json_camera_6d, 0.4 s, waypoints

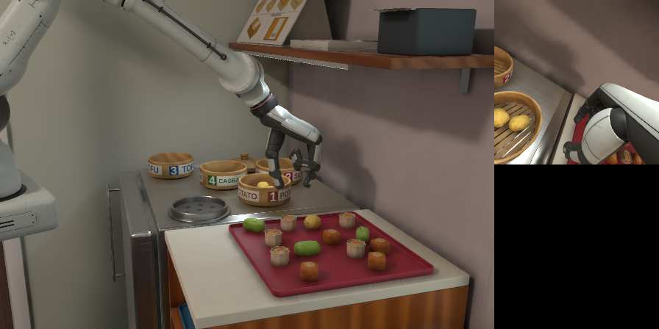R 112 39 1205, -1 96 27, 98 -4 19, 27, tips 21 33 177, 21 100 178, 9 61 106, -14 57 94, -30 56 84. Base. Camera 440, 0 -97 -26
{"arm": {"position": [0.112, 0.039, 1.205], "rotation": [-0.190, -0.266, 0.945, 0.982, -0.043, 0.185], "gripper": 0.027, "thumb": [0.021, 0.033, 0.177], "index": [0.021, 0.100, 0.178], "middle": [0.009, 0.061, 0.106], "ring": [-0.014, 0.057, 0.094], "little": [-0.030, 0.056, 0.084]}, "base": [0.000, 0.000, 0.000]}

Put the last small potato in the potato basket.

{"arm": {"position": [0.135, 0.059, 1.150], "rotation": [0.251, -0.251, 0.935, 0.968, 0.071, -0.241], "gripper": 0.027, "thumb": [0.021, 0.032, 0.177], "index": [0.021, 0.100, 0.178], "middle": [0.009, 0.061, 0.105], "ring": [-0.014, 0.057, 0.093], "little": [-0.030, 0.056, 0.084]}, "base": [0.000, 0.000, 0.000]}
